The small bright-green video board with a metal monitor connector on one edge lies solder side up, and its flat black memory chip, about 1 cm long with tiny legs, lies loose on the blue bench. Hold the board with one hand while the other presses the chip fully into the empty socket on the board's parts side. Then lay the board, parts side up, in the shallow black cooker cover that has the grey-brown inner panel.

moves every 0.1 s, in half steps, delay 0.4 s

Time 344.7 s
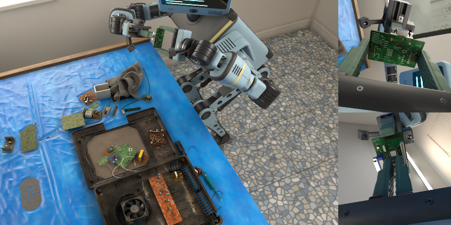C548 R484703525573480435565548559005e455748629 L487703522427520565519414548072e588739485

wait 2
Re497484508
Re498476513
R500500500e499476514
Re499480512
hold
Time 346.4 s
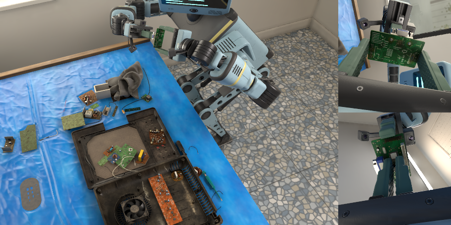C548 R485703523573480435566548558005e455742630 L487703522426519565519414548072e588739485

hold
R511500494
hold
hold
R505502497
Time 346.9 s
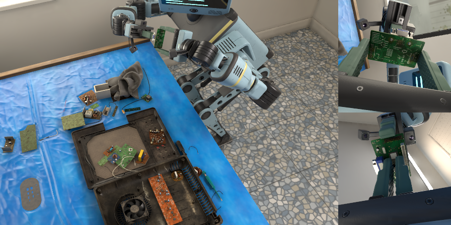C548 R486702522573479435566548558005e456742629 L488703521426518565520414547072e588739485

R501502502
R498504505
R496504505
R496502505
R495502503
hold
R496500502
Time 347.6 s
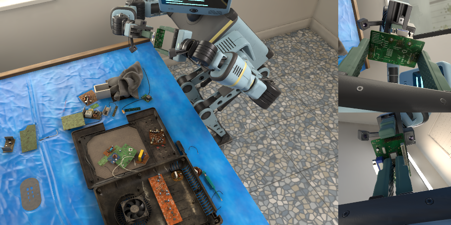C548 R486702523573480435566548558005e455742630 L487703521426519565520414548072e588739485

hold
hold
R496500502500500500510
R496500502500500500503
hold
hold
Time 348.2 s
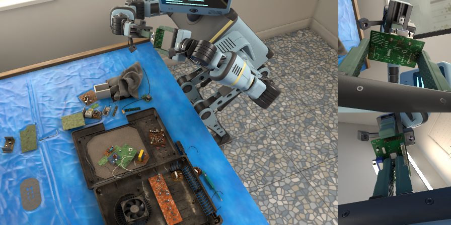C548 R485703524573480435566548558005e455742631 L487703522426520565519414548072e588739485

hold
R502500499
hold
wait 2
R496502502
R496502505
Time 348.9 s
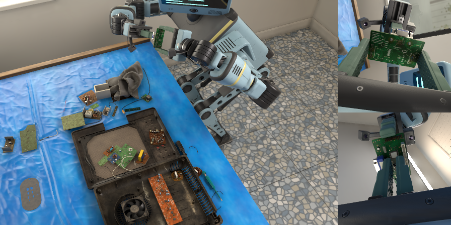C548 R485703524573480435566548558007e455742631 L487703522426519565520414548072e588739485

R493502508
R489502510
R488502511
R488502511
R492502506
hold
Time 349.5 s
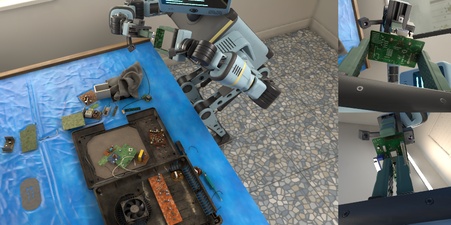C548 R483703525573480434566548558007e454743632 L487703522426519565520414548072e588739485

hold
hold
R492510497504504503540 L492512497496498497500
R482522496509508504540e492488520 L486524494494498492500
R472532494512512505540 L477534492489498488500
R467540493513514507540 L473542487485496485500
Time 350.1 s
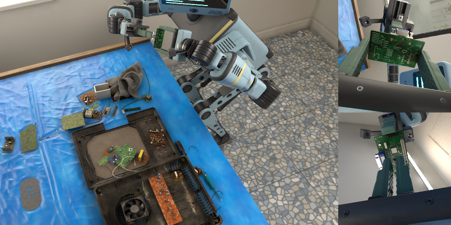C548 R481704527573480435566548558007e452743633 L487703522426519565520414548072e588739485

R466546491513514507534 L468548487484494483500
R465550489512512505500 L467552485484494483500
R467548488514512504500 L467550485484494482500
R468546487514514504500 L467552484484494482500
R473544487514512504500 L467550485484494483500
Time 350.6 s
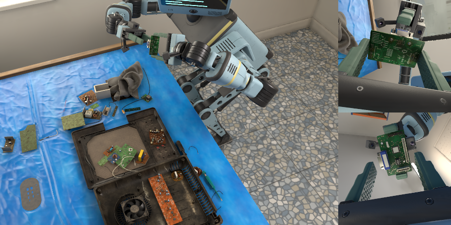C548 R475712525567490426569546556065e451742637 L482712519427532560510418556072e585737485

R473544487515512503500 L469552485484496482500
R471544488515512503500 L468552483484496482500
R470544491514512504500 L468550483484494483500
R469544492515510503500 L469550485484494482500
R469542493515510503500 L469550485484494482500
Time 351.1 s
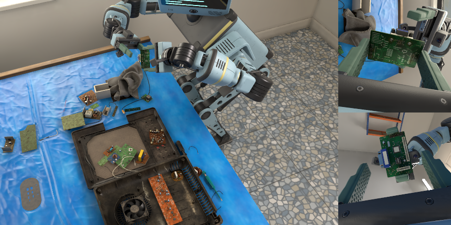C548 R466725522558502418574542553078e449742640 L472726515432553550493427568072e579731486

R469542493515510503500 L469550485484494483500
R467544493515510503500e505490497 L469550485484494483500
R468548487517510502500e510492488 L468550483484494482500
R471548484517508502500e514496479 L469550485484496482500
R477550478517508502500 L471548484485496485500
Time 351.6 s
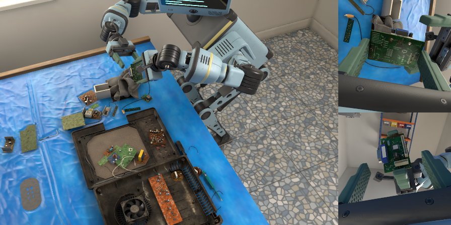C548 R458737520549515414578537551078e449741641 L464740511441571538478440577072e570724489

R482542474518508504500 L476540485486496487500
R488532477516506505500 L484528490490496489500
R492522484514506504500 L487520493494496492500
L492510497495498496500
R499502498 L497504499
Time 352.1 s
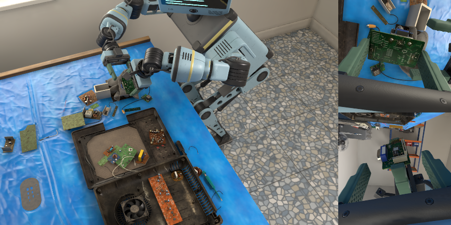C548 R450750515541530414581530550078e452740636 L455754506452584524466457584072e558719493

hold
R500500500
R502500499500500500494
R504500495
R506500490498502501494
R505500493
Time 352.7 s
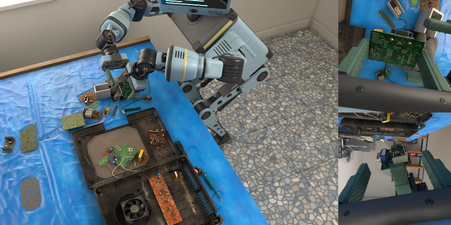C548 R448753512538537415582528549078e456740630 L453758505456588519462463585072e553717495

R504500498498500501494
R500500500
R500500500500500500494
hold
R500500500500500500494
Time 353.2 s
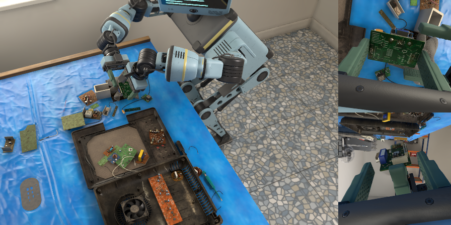C548 R449753511537537415583529548065e456740630 L453758505456588519462463585072e553717495

hold
R500500500500500500494
hold
R500500500500500500494
hold
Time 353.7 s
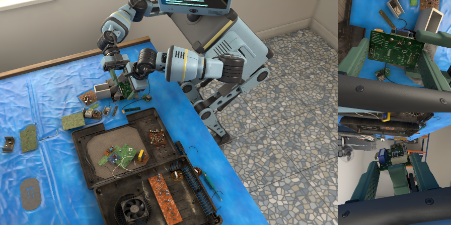C548 R449753511537537415583530548048e456740630 L453758505456588519462463585072e553717495

hold
L500500500500500500518
hold
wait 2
L502496499
L507484496
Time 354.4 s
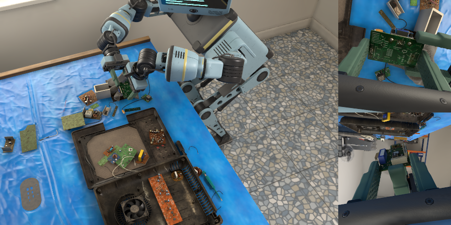C548 R449754511537537415583529548044e456740630 L453758505456588519462463585076e553717495

R500500500504504491500 L515470494
R500500500515516465500 L520458492
R500498500526526439500 L522456491
R500500500536534422500 L519464492499500503500
R500500500540538413500 L512474493498498505500
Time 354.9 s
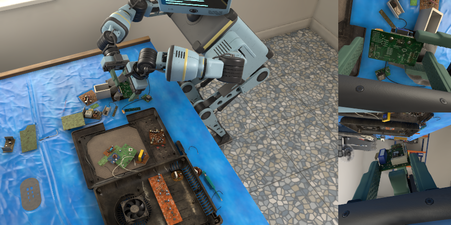C548 R449754511537537415583529548044e456740630 L454756505456588519462463585090e554717495

R500500500539540412500 L507484496497496506500
R500502500538540410500e509480495 L502492499496496509500
R500502500538538410500 L500496500496496509500
R500498500539538412500 L501498497496496509500
R498498501540538413500 L500498500494496510500
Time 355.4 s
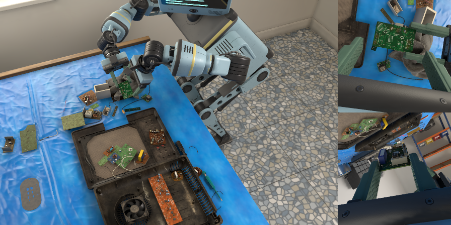C548 R449753511537537415591467525044e457738629 L459746503454587518463462585090e558715495

R500500500539538414500 L500498500494496510500e516508492
R502502499537538415500e498500501 L500498500496496509500
R500500500539538414500 L500502500497496508500
R498500501539536414500e500504500 L495508503497496506500
R500498500537536415500 L493516504496498505500
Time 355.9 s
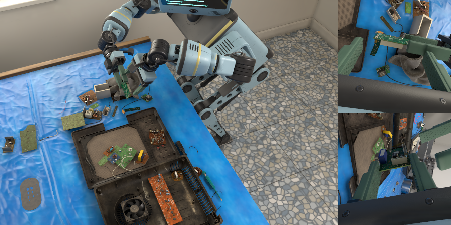C548 R449753511537537415533409474044e460733628 L459745503446583512462463585090e563715494

R500502500537538415500e496502502 L487526505
R500500500538536417500 L483536507
R500500500525524444500e497504499 L481536508
R502500499508510477500 L483530507
R500500500 L488524507501500502500
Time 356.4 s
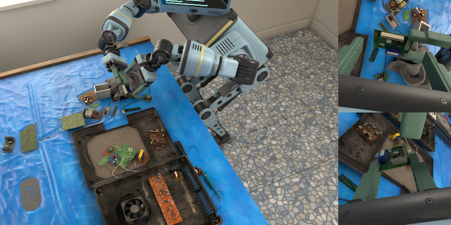C548 R449753511537537415448432448044e460733628 L458746503440580507462464585090e566717493

L493518504
L496508502
hold
L500500500
hold
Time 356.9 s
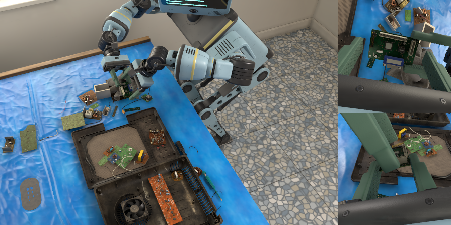C548 R449754511537537414417471452044e459734629 L454755505440579507462464585090e562718493

hold
L499504498500498500500
L499506498
L499504498500498500500
L500502500
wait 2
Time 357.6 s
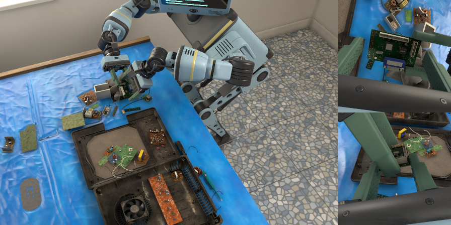C548 R449753511537537414417470452044e459734629 L453756505439579507462463585090e562719492

L501500502500500500460
L502500504500500500460
L501498502500500500460
L500498500500500500460
L500500500500500500490
L500500500500500500490
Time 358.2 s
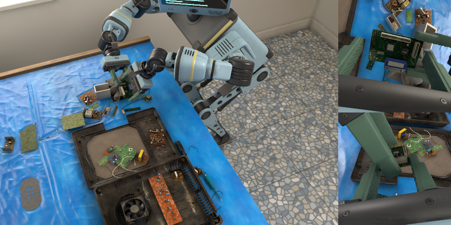C548 R449753511537537414417470452044e459734629 L453757505439579506461463585086e562718493

L500500500500500500490
hold
hold
hold
R500500500500500500522
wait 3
R494494514
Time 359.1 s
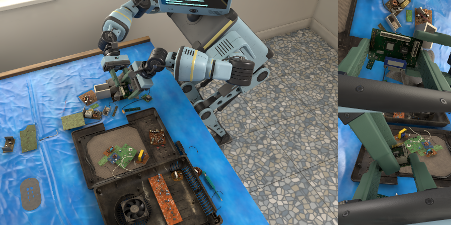C548 R449753511537537414417470452044e459734629 L453757505439579506461464585072e562718493

R484484538
R476474562
R476470576
R485474583 L502508490497500495500
R498478587e472470594 L503524471493502488500
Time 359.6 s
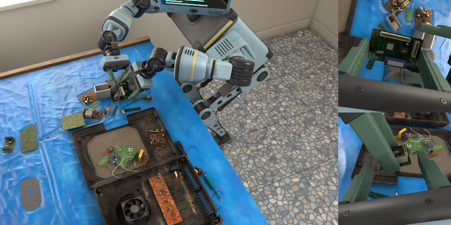C548 R449753512537537415417470452066e459733630 L453757505439579506461463585072e562718493

R505482583e473484591 L505540450491504478500
R507486573e478492579 L507554431488504473500
R504490550e488496554 L508560421484506470500
R502496521e493502522 L509562418483506468500
Re497504504 L508566421485504467500
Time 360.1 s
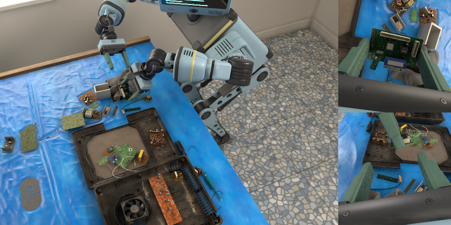C548 R445746533536536414417470452066e451724652 L454759502443582505460467586072e561719493

L507570428484504470500
L506566447489504479500
L503558471494502489500
L502542490
L500518500
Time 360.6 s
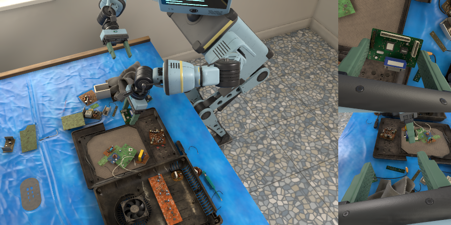C548 R446744544536537414417470452066e448723665 L456776482469595496458491590072e549722493

hold
hold
L500500500
L499502498
L499506498
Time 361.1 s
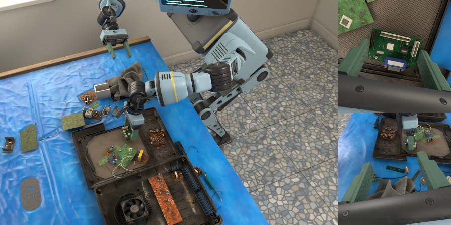C548 R446744544537537414417470452066e448723664 L457789474479597491460500592072e543726493

L498508496
L500510496
L500510496
L500510496
L499508498
L500508500
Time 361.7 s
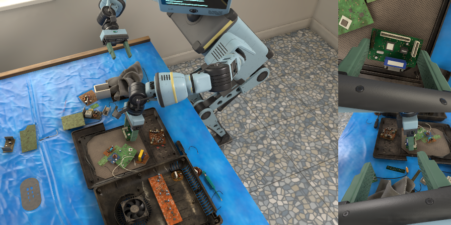C548 R446744544537537414417470452066e448723664 L457790474479597491460500591072e543726493

L500510500
L500510500
L500500500
hold
hold
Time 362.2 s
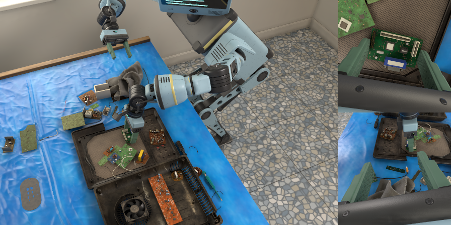C548 R446744544537537414417470452066e448723664 L457793473479597491460500591072e543728492

hold
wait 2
L500500500500500500510
L500500500500500500508
hold
L500484500
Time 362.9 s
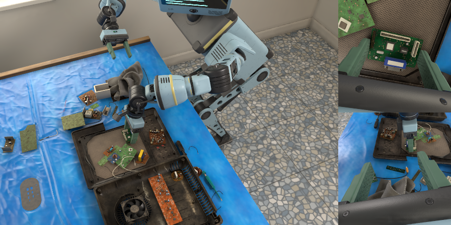C548 R446744544537537414417470452066e448723664 L457793473479597491460500591072e543728492

L500462500
L505440506
L516428514
L530428523
L541438530
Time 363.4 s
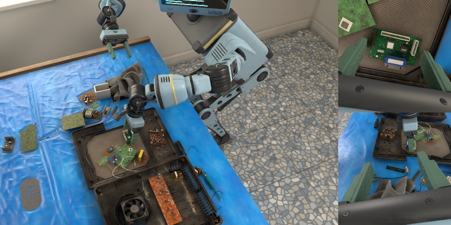C548 R446744544537537414417470452066e448723664 L457791473479597491460500591080e543727493

L537452528
L527466522
L515482512
hold
hold
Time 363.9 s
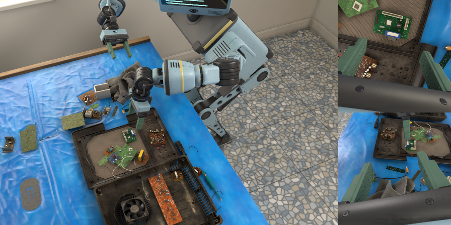C548 R446744544537537414417470452066e448723664 L464773478478597491460500592080e550720494

L500500500
hold
hold
hold
hold
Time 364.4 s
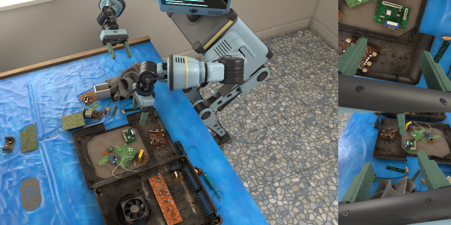C548 R446744544537537414417470452066e448723664 L467769481479597491460500592080e554718494

hold
hold
hold
hold
hold
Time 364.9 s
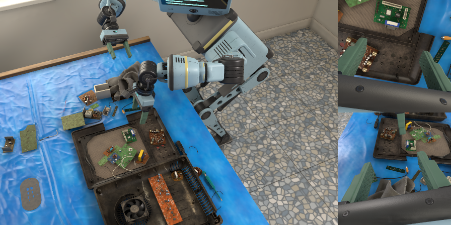C548 R446744544537537414417470452066e448723664 L467769481479597491460500592080e554718494

done
